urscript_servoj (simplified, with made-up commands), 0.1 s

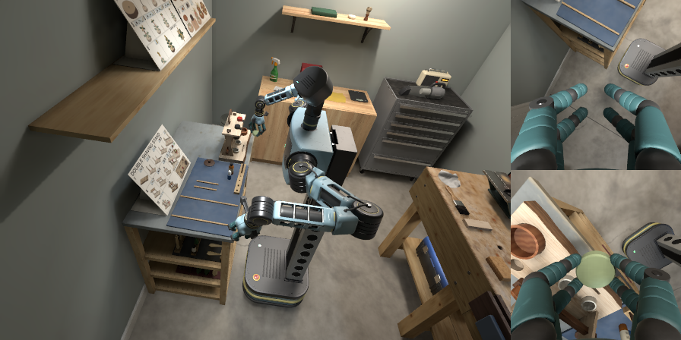R joints 67 108 -98 107 -91 59 36, 278 -534 123, 1 1 -100, -79 61 0, 35, tips 19 -25 130, 19 25 131, -19 26 131, -19 -26 131. L joints 74 135 -68 133 -59 76 -154, 262 419 341, 24 -26 -93, -87 -48 -9, 21, tips 19 18 131, 19 -19 131, -19 -19 131, -19 18 131. Torso joints 812. Base. Camera 240 979 1155, 0 -74 -67, -99 -10 11
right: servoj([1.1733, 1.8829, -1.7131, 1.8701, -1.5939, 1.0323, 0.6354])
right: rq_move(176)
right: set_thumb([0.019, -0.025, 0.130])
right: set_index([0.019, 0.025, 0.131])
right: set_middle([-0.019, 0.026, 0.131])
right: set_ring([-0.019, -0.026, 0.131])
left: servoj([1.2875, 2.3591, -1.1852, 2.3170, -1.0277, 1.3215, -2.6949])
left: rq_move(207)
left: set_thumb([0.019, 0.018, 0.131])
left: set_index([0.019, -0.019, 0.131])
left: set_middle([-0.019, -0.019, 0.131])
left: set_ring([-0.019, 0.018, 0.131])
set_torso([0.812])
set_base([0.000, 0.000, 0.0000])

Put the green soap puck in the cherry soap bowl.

right: servoj([1.1977, 1.7537, -1.7271, 1.5485, -1.4759, 1.0427, 0.5915])
right: rq_move(210)
right: set_thumb([0.018, -0.007, 0.125])
right: set_index([0.021, -0.003, 0.120])
right: set_middle([-0.017, -0.004, 0.119])
right: set_ring([-0.017, 0.003, 0.119])
left: servoj([1.2856, 2.3568, -1.1861, 2.3163, -1.0297, 1.3204, -2.6935])
left: set_thumb([0.019, 0.019, 0.132])
